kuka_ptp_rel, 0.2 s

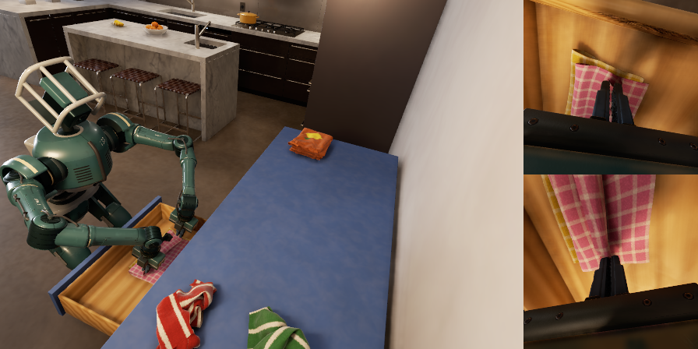R joints 96 29 -119 84 -68 75 -43, 461 -162 739, -26 1 -97, 97 0 -26, 4. L joints 88 13 -107 71 -73 82 145, 471 49 737, -26 1 -97, 97 1 -26, 6. Torso joints 266. Base. Camera 1068 -748 1761, -25 78 -57, 92 37 10

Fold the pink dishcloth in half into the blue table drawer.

R: PTP_REL {A1 0.14, A2 0.19, A3 0.06, A4 0.39, A5 -0.31, A6 -0.43, A7 0.24}
R: GRIP(20.2)
L: PTP_REL {A1 0.19, A2 0.28, A3 0.01, A4 0.66, A5 -0.39, A6 -0.63, A7 0.35}
L: GRIP(19.8)
